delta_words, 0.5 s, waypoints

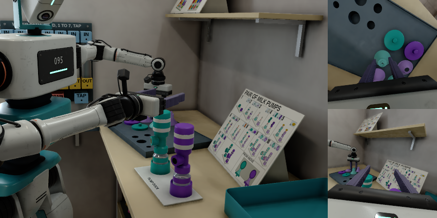R 16 220 1033, 53 0 85, 85 0 -53, 90. L -17 459 1626, 0 100 0, -90 0 44, 46. Base. Camera 529, 1 25 97, 100 -3 0

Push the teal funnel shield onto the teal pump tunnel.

R right 0 L up 16 near 3 tipaway 0 close 27
